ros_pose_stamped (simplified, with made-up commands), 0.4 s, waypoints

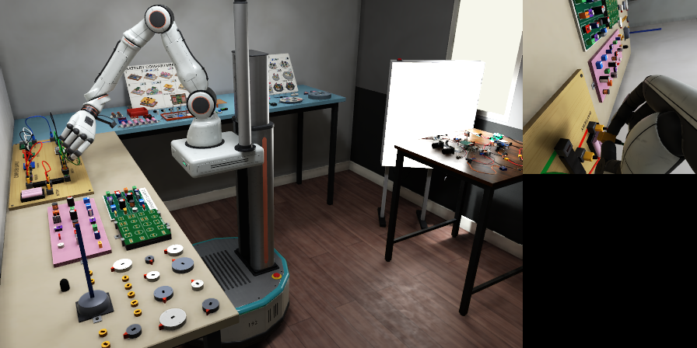R 607 -23 954, 71 7 -71, -5 100 5, 0, tips 25 51 154, 26 81 156, 9 64 89, -14 61 79, -31 59 72. Base. Camera 620 1661 1516, -41 -82 -39, -89 45 -2
pose: {position: {x: 0.6065, y: -0.0231, z: 0.9543}, orientation: {x: -0.012, y: 0.923, z: 0.030, w: 0.383}}
gripper: {position: 0.0004}
thumb: {thumb_x: 0.0247, thumb_y: 0.0508, thumb_z: 0.1540}
index: {index_x: 0.0257, index_y: 0.0811, index_z: 0.1561}
middle: {middle_x: 0.0094, middle_y: 0.0638, middle_z: 0.0889}
ring: {ring_x: -0.0143, ring_y: 0.0608, ring_z: 0.0793}
little: {little_x: -0.0312, little_y: 0.0590, little_z: 0.0721}
base: {forward: 0.0000, left: 0.0000, turn_left: 0.000}

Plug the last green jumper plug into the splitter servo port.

pose: {position: {x: 0.6317, y: -0.0327, z: 0.9309}, orientation: {x: -0.010, y: 0.863, z: 0.022, w: 0.504}}
gripper: {position: 0.0000}
thumb: {thumb_x: 0.0265, thumb_y: 0.0677, thumb_z: 0.1463}
index: {index_x: 0.0288, index_y: 0.0654, index_z: 0.1473}
middle: {middle_x: 0.0094, middle_y: 0.0638, middle_z: 0.0888}
ring: {ring_x: -0.0148, ring_y: 0.0606, ring_z: 0.0796}
little: {little_x: -0.0305, little_y: 0.0589, little_z: 0.0721}
base: {forward: 0.0000, left: -0.0001, turn_left: 0.000}
